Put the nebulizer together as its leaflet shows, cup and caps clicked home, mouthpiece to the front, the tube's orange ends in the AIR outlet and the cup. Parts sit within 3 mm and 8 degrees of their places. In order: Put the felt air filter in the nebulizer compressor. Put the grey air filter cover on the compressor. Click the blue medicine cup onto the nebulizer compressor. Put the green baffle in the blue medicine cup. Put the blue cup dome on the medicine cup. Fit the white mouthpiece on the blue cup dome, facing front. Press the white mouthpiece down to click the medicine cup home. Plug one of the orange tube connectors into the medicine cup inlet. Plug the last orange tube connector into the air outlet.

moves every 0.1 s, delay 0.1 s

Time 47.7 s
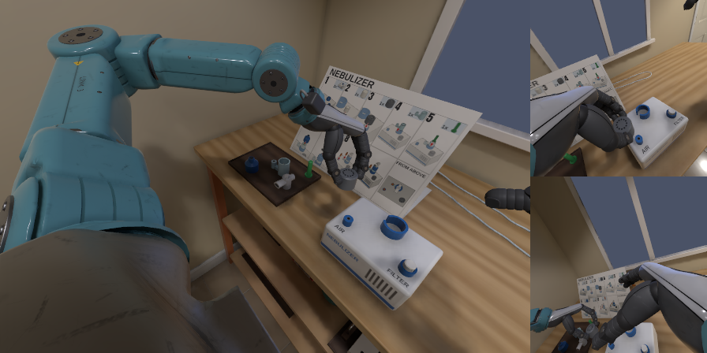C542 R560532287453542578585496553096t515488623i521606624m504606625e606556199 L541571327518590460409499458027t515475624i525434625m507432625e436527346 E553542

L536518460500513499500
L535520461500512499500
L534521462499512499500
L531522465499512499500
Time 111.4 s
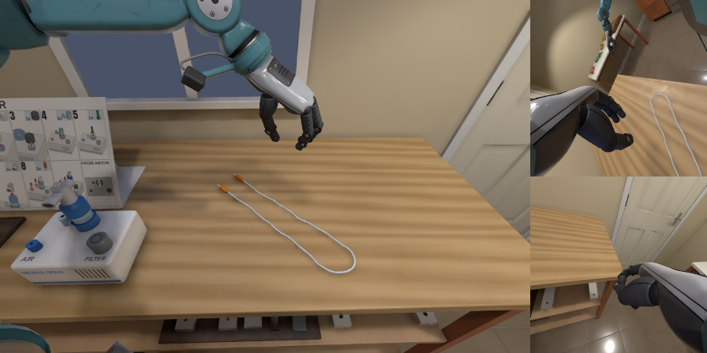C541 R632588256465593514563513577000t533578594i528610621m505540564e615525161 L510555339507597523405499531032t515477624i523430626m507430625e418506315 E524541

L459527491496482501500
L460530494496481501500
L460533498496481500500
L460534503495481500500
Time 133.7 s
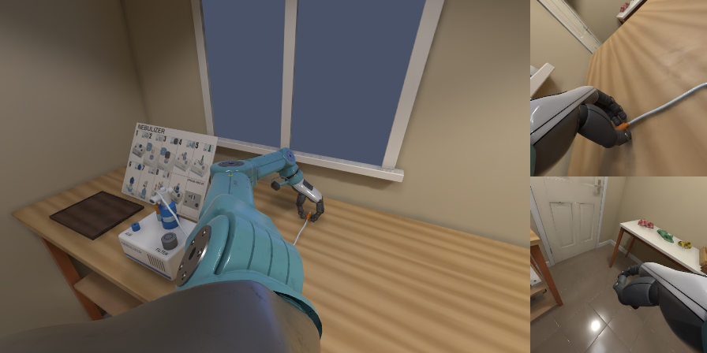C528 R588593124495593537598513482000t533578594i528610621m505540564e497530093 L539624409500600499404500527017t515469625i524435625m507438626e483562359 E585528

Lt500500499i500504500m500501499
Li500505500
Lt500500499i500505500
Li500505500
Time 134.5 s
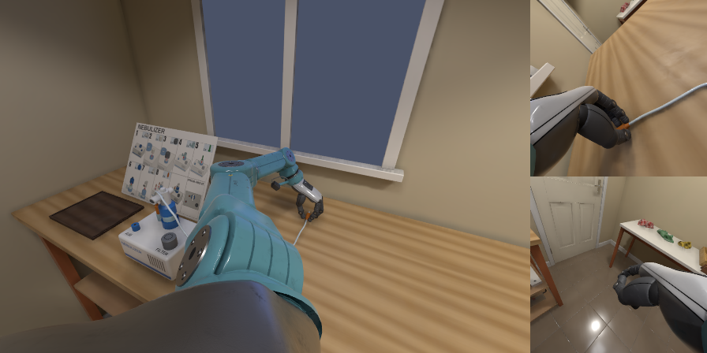C528 R588593124495593537598513482000t533578594i528610621m505540564e497530093 L539624409500600499404500527011t515469624i524446626m507440625e483562359 E585528

Lt501487497i498504498m499505498
L500495500t501490498i498503498m500504499
L500485501t501490497i498505497m500504498e496492500
L497477499498497500500t501487496i499507497m500506498
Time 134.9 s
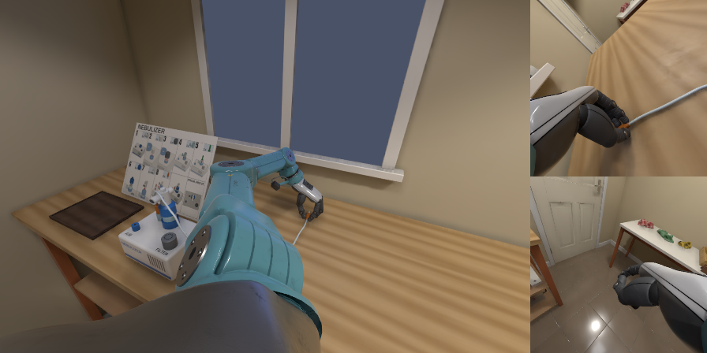C528 R588593124495593537598513482000t533578594i528610621m505540564e497530093 L539624409500600499404500527008t515466624i524446626m506441625e482562359 E585528

L493473496495492501500t501486495m499507497
L487473493492487502500i499508498
L483473492490484502500t502485495i498508497
L480473491490483501500t502484495m500508497
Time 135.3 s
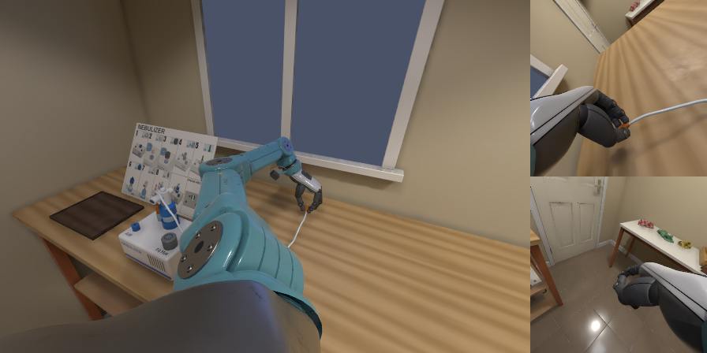C528 R588593124495593537598513482000t533578594i528610621m505540564e498530093 L536613407499600493402500517007t515465624i524446625m506442625e477560359 E585528

L478474491490483500500t502482494i497510496m500509496e476509490
L477475491489484500500t502481493e480511489
L477475491489484499500t502480493m499510496e483513489
L477476491489483499500i497511496
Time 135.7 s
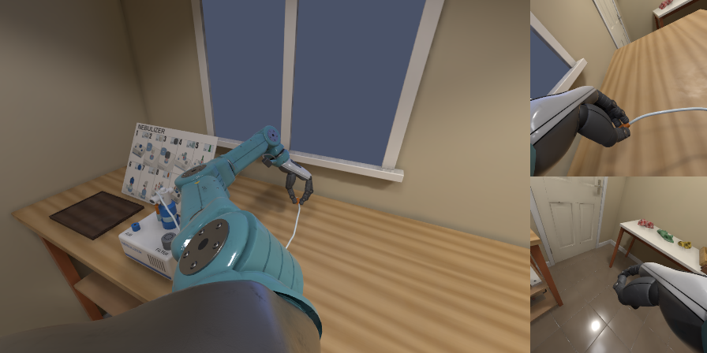C528 R588593124495593537598512482000t533578594i528610621m505540564e498530093 L527602403502598479400500493006t515465624i524446625m507442625e467564355 E585528

L476476490489483498500
L475476490489484497500
L474476490490484497500
L474476490490483496500
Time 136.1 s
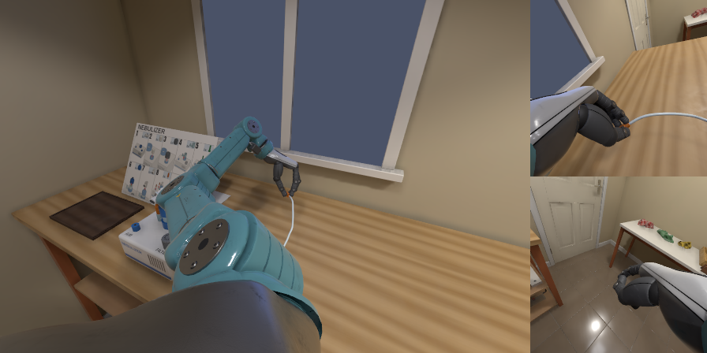C528 R588593124495593537598512482000t533578594i528610621m505540564e498530093 L518592399511593466405500469006t515465624i524446626m506442625e459567350 E585528

L473476489490483496500
L472477489491484495500
L471477489491484494500
L470477490491484494500
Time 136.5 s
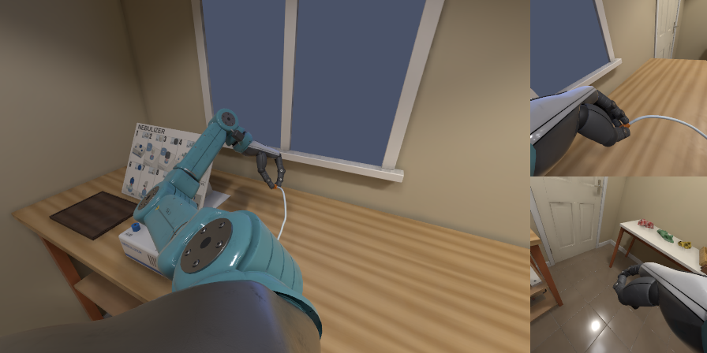C528 R588593124495593537598512482000t533578594i528610621m505540564e498530093 L507581394526587458415500447005t515465624i524446626m506442625e450569343 E585528

L470477489491484494500e480501480
L469478489492484493500e480502478
L468478489493483492500e481502478
L467478489493483492500
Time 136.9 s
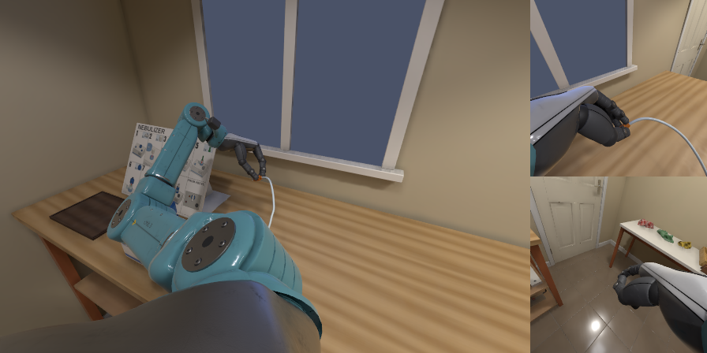C528 R588593124495593537598512482000t533578594i528610621m505540564e498530093 L495571390544579457430500429005t515465624i524446626m506442625e442570335 E585528

L466478488494484491500
L465479488494484491500
L465480488494484491500
L463480489495483491500
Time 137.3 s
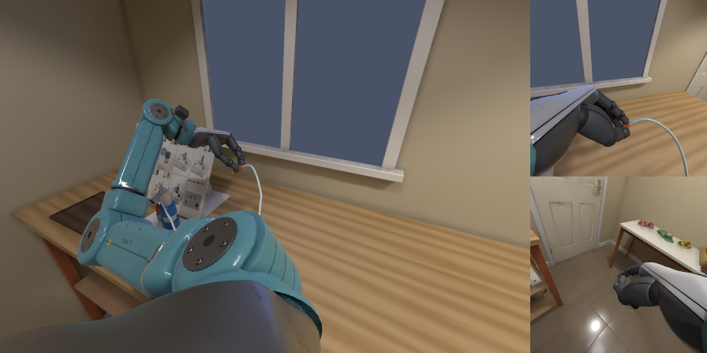C528 R588593124495593537598512482000t533578594i528610621m505540564e498530093 L481562385563568463449501414005t515465624i523447626m506442625e435572325 E585528

L462481489496483490500
L461482488497484490500
L460483488497484490500
L458485488497484490500
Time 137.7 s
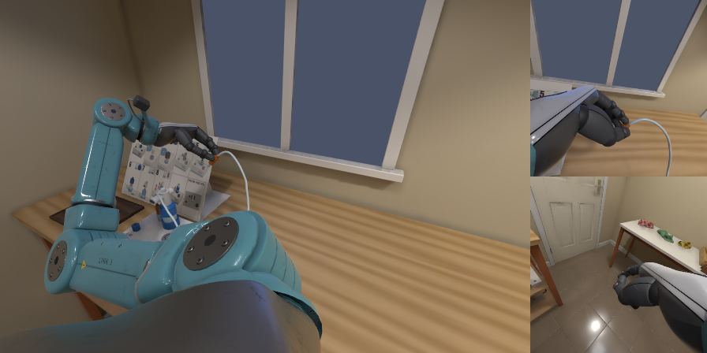C528 R588593124495593537598512482000t533578594i528610621m505540564e498530093 L466553381579557477472501404005t515465624i523447626m506442625e429573314 E585528

L457487489498484489500
L455489489499483489500
L454493489500483490500
L452498489500483490500
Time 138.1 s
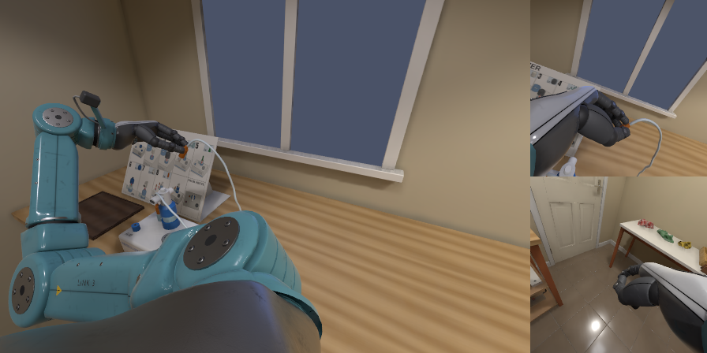C528 R588593124495593537598512482000t533578594i528610621m505540564e498530093 L449547377590543496495500400005t515464624i523447626m506442625e426573304 E585528

L451504490501484490500
L452513491502484490500
L454523492502483490500
L459534493502483490500
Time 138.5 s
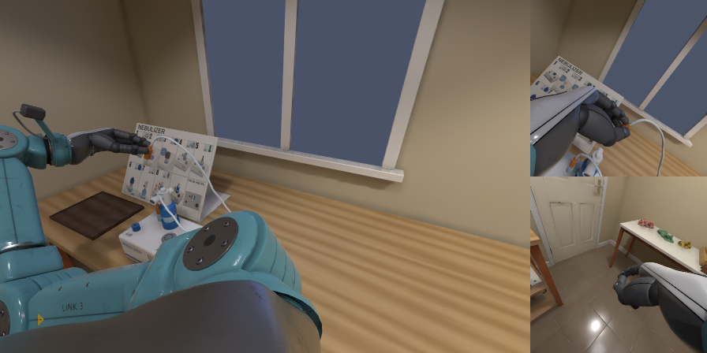C528 R588593124495593537598512482000t533578594i528610621m505540564e498530093 L429548374594530518519501402005t515464624i523447626m506442625e426576296 E585528

L465543494503484490500
L474550495504484491500
L481555496504484491500
L489555497504486492500
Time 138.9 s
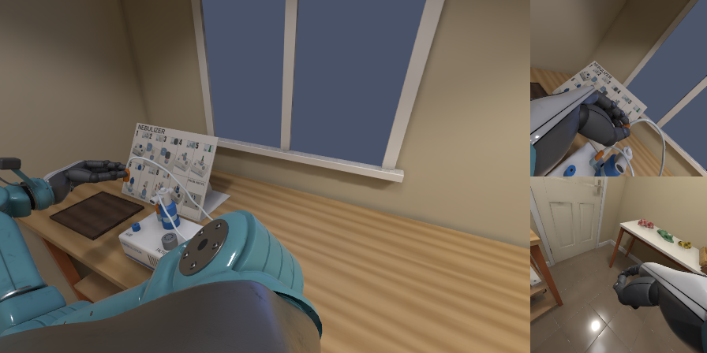C528 R588593124495593537598512482000t533578594i528610621m505540564e498530093 L413564372590515541542500409005t515464624i523447626m506442625e431587289 E585528

L493553498504487493500
L497545499504489495500
L499534499503492496500
L500521499502495498500e516514503
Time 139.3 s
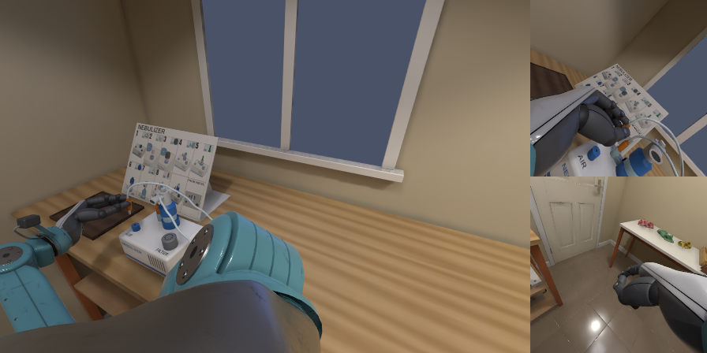C528 R588593124495593537598513482000t533578594i528610621m505540564e498530093 L410585372581503558558500419005t515464624i523447626m506442625e443601285 E585528

L500510499
L500503500500499500500
hold
hold
